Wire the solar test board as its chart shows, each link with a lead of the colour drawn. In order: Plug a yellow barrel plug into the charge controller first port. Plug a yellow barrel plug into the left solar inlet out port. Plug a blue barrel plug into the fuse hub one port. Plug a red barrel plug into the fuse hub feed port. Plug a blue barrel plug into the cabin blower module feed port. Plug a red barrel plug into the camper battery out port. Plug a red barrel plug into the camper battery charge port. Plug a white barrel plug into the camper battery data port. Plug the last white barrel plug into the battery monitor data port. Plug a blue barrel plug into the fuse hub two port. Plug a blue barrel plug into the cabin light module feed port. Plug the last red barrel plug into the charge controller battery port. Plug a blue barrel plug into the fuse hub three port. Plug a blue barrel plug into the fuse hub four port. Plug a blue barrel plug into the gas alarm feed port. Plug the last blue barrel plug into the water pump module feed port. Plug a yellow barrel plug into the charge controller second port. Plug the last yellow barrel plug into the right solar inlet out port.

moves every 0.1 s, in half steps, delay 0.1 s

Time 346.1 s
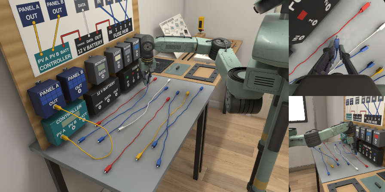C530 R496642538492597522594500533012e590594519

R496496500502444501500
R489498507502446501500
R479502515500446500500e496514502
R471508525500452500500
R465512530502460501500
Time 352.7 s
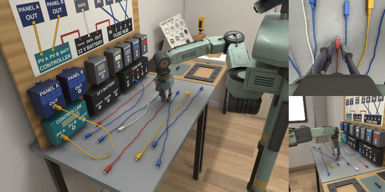C530 R523655508511598519588500452024e604586515

R500502500500500500476
hold
hold
hold
hold
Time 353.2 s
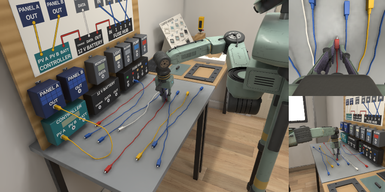C530 R523655508510598519588500452012e604586515

hold
hold
hold
R500478500
R502454504500498500500
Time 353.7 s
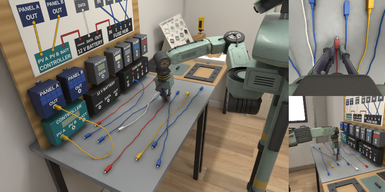C530 R523655508510598519588500452012e604586515

R509426520500494500500
R516410540500490500500
R523402563500486500500e536472479
R529402580501482498500e537472478
R533404585501482498500e530478481
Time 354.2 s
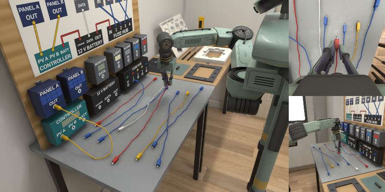C530 R527633519508598520592501460012e611580512

R533402588501480498500e524482484
R530402586501478498500e510490492
R522404576503472499500e497494498
R496420537503460499500e487492502
R465448488504448498500e476492504
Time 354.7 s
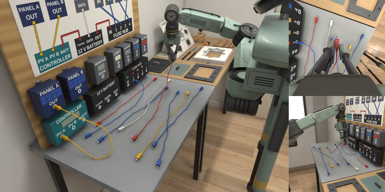C530 R534607540503598521598501482012e616577508

R442474449505442499500e470496507
R432490426503440499500e466502510
R427498416500440500500e460506513
R427504419499442502500e456510515
R429526432499440502500e458524519
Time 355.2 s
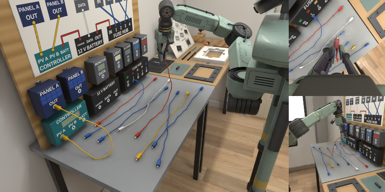C530 R517601524492597522594499535012e607576510

R433554448500442500500
R444590480499450502500
R457614509501460503500e491576527
R463624527501466503500e494576522
R459614534499470502500e490568517
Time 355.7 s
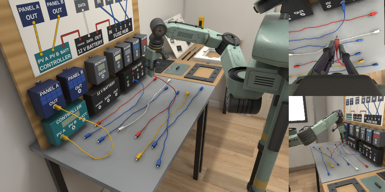C530 R502622517482597517568499574012e599589517

R448592539499476502500
R438568544502482501500
R430546547502486501500
R434528544502490501500
R448518536502494501500e456506499
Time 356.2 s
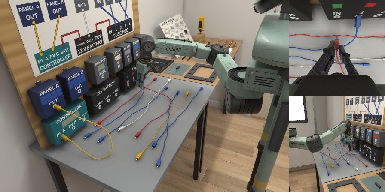C530 R486642528479597512552500586012e589602520

R463510527502496501500e473500498
R482504515
R496500507
hold
hold
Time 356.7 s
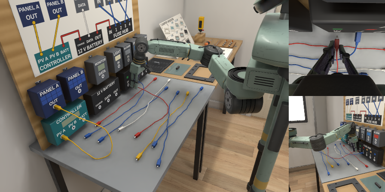C530 R480644532479597512549500587012e581603520

R495500504
R489500507
R486500508
R486500508
R486500508
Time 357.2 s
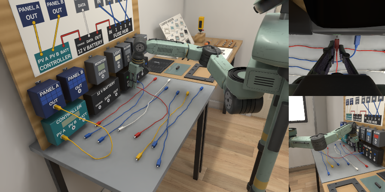C530 R477644533479597512549500587012e579603520

R485500510501500503500
R485500510
R485500510
hold
hold
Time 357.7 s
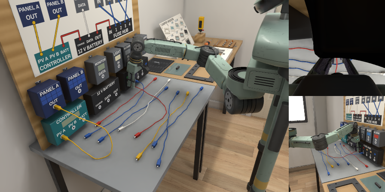C530 R475644535479597511549500587012e576603519

R499500502
R504500498
hold
hold
R504498498498500499512
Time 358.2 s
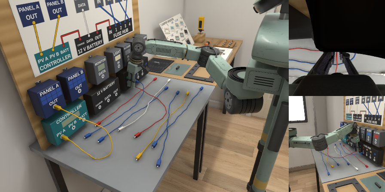C530 R475644535478597513549500587012e577604520

hold
hold
R502500501
R503500499
R514490492
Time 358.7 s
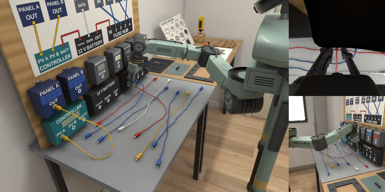C530 R476644534478597512549500587024e577604520

R529478483500498500500e529486501
R540468468500496500500e539478500
R539466451501490498500
R514476415501478498500
R483492385498466499500e478496498
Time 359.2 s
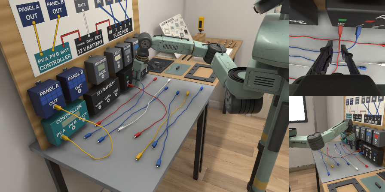C530 R484637525477597512544499590024e585600520

R465502372498460499500e455498496
R459504370499458497500e445500495
R457504366499456497500e429500490
R458504368499456497500e428500487
R460504369498456499500e424500482
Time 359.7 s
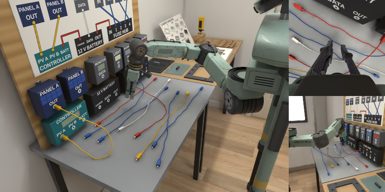C530 R474637491476597503508499600024e574600519

R458504368498458499500e418498477
R458504368500458500500e415496470
R456504371500456500500e411498462
R445502378500454500500e404504454
R427502393500452500500e399508444
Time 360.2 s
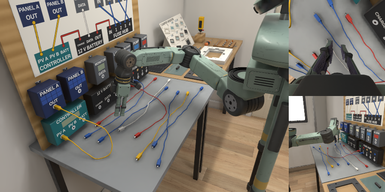C530 R463638456478597494467499595024e551599511

R401504431500452500500e401508436
R383504474500454500500e410508432
R387514502500460500500e426514437
R408526513499468502500e445516448
R446534512501482503500e472520474
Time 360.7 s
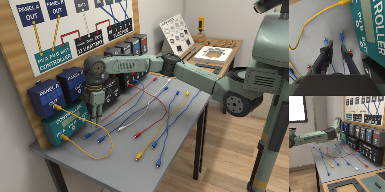C530 R436641444485598486432500573024e525601494

R481534508501494503500e493518496
R497522505e503514507
hold
hold
hold
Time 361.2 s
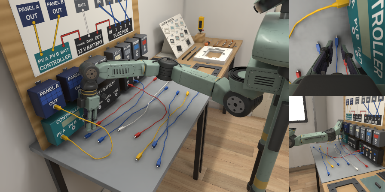C530 R431646445484598485428499569024e521604490

hold
hold
hold
R499498502
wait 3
R500514500500498500500
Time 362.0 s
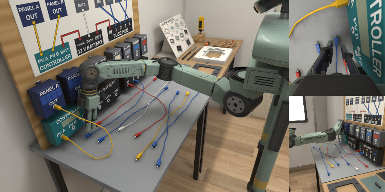C530 R431646445484598485428499569024e522604491

R501530498
R501536498498498499500
R500534500
R500526500
R501520498
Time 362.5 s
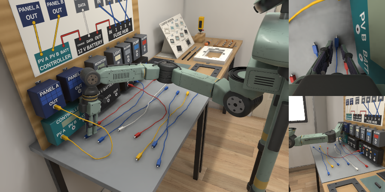C530 R431654445485598484427500568024e522609491

R501510498
R500504500
R500502500500500500476
hold
hold
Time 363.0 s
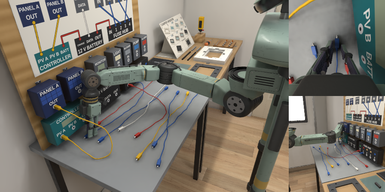C530 R431655445485598484427500568022e522610491

R499502502
hold
hold
hold
hold
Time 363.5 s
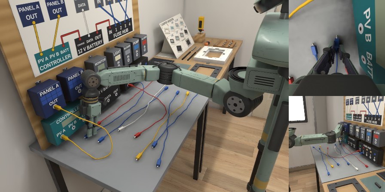C530 R431655445485598484427500568012e522610492

R503480499e500482500
R510456503500504500500e505468503
R529436525500514500500
R552432550500524500500
R569440575497532501500
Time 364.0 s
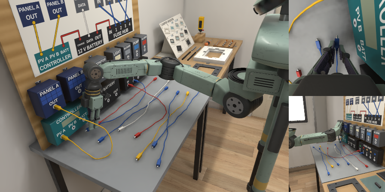C530 R434648447484598485430499572012e525605494

R584450590498540499500e590474568
R584458593498542499500e594474561
R585458596500542500500e596476553
R585458596498542499500e599480545
R588456598498542499500e603480539
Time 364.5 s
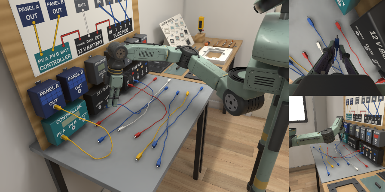C530 R458632472478597492463499593012e548599510

R587458597498542499500e601482530
R588458598501542498500e600480523
R585458596501542498500e594480515
R585456596500542500500e593482509
R585456596500542500500e588484504
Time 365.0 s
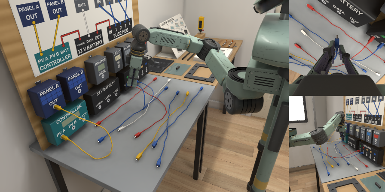C530 R481621498476597501502500600012e576594518

R586456598500542500500e583480498
R577458600500542500500e571480494
R559462599500542500500e552480492
R514470590500534500500e504478493
R465482577501524498500e458478496
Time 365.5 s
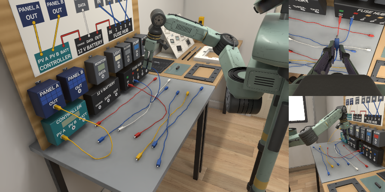C530 R500610524476597509539501592012e596589517

R435494561503514499500e429484497
R427498544504508500500e429488494
R439500531503506502500
R458500519
R477502512
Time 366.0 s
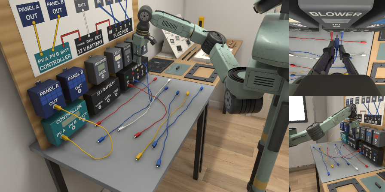C530 R485608538478597512549500587012e581585516

hold
R498500499500500500500
hold
R497500501
R493500503
R489500503
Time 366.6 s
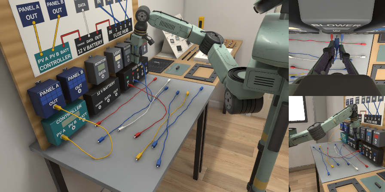C530 R483608539478597512549500587012e578585516

R486498503
R484498507
R486500508
R485502510
R483502509
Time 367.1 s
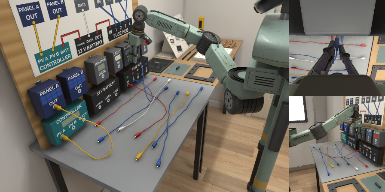C530 R481608540479597512549500587012e574585515

R483502509
R486502508
R490502505
R496502502
R501502498
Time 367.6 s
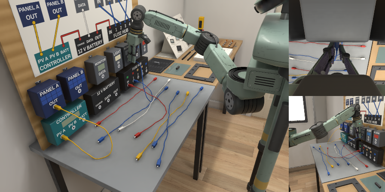C530 R479608541480597511549500587012e572585515

R504502498
hold
hold
R500500500500500500500
hold
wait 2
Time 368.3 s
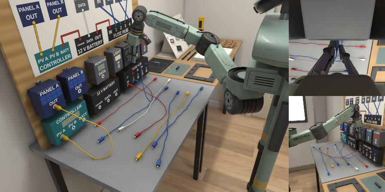C530 R479608540478597513549500587012e574586515

R500500500500500500512
hold
hold
hold
R507496497
R522486487
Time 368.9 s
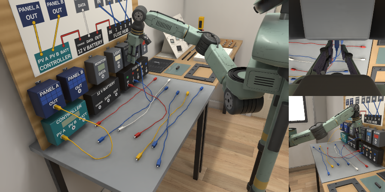C530 R479608540478597513549500587024e574586515

R536476475500498500500
R548470463498494499500
R544482442498484499500e546494502
R529512410499468497500e541510506
R515540385499456497500e526528511
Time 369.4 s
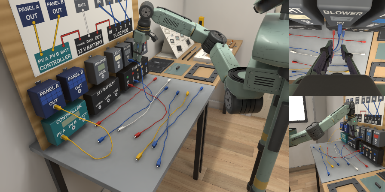C530 R488603532477597511544500590024e583584516

R505554375499450497500e509538512
R503558371498448499500e500542512
R504556374497450498500e488538509
R503556371498450496500e479538508
R503556371499448497500e466536505
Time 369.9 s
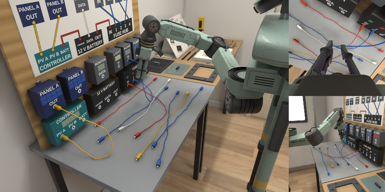C530 R491616499476597501502499600024e586593519

R503556371499448497500e460534504
R503558371497448498500e453530500
R501558370497448498500
R500556372499448497500
R493552379499450497500
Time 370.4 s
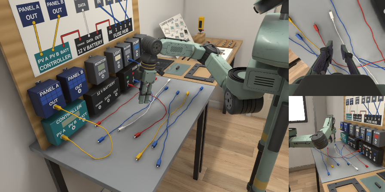C530 R492631465479597491456499590024e575601519

R478548398498456499500e419516479
R472542427498466499500e436516482
R484538465500482500500e465518488
R496532491
R500518500499498502500
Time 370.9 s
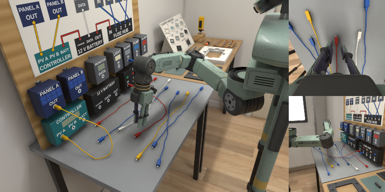C530 R487643442485598485428500570024e557606515

R499504502
hold
hold
R500514500
R498530499500498500500
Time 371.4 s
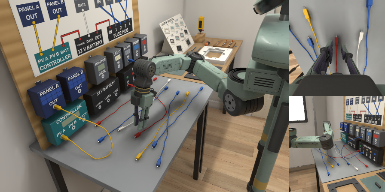C530 R487646442485598485428500569024e557608515

R498536499
R501534498
R503528499
R500522500
R500512500
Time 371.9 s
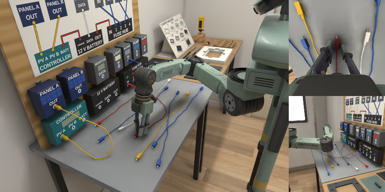C530 R487654442485598484427500569024e558613516

R500504500
R500502500500498500476
hold
hold
hold
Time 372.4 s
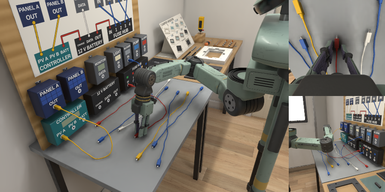C530 R487655442485598484427500568024e558614516

hold
hold
R499500502500500500500
hold
hold
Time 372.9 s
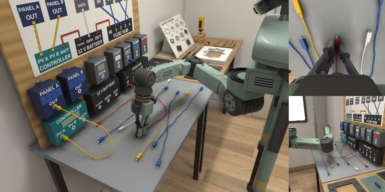C530 R487655442485598484427500568012e558614516

hold
R500482500500502500500
R500462504500506500500e503474502
R502450524500520500500e517466506
R502452548500534500500e535470512
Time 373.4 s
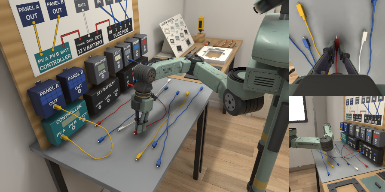C530 R487650443485598485429500571012e558612516

R500466570499546502500e548478513
R498482581499554502500e555486514
R499494583500556500500e553492513
R499494583500554500500e550486509
R501494584500554500500
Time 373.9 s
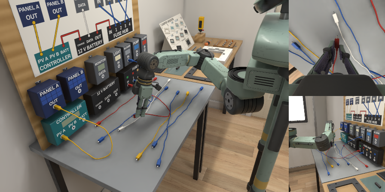C530 R487644463479597492468500595012e570606519

R499492586501556503500
R499494583501554503500
R498494585502554501500
R487496583502552501500e514480499
R472498586502552501500e497480498
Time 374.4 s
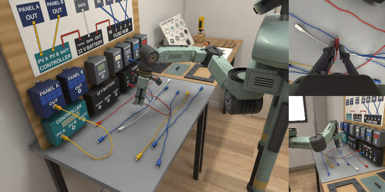C530 R487642486476597504520500598012e581604520

R450504571502538501500e470490496
R434508559502526501500e449496492
R425510546502518501500e441496490
R430508535502512501500e442496488
R446506524502506501500
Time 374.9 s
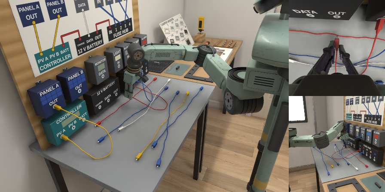C530 R472643503479597511547500588012e572601519

R464506513501502503500
R480502506501502503500
hold
hold
hold
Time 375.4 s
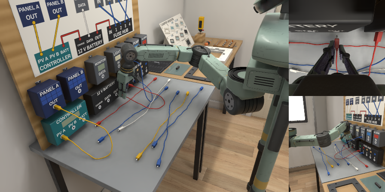C530 R465644506478597512550500587012e565601517

hold
hold
hold
R499502497
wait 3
R495500504
R489498507
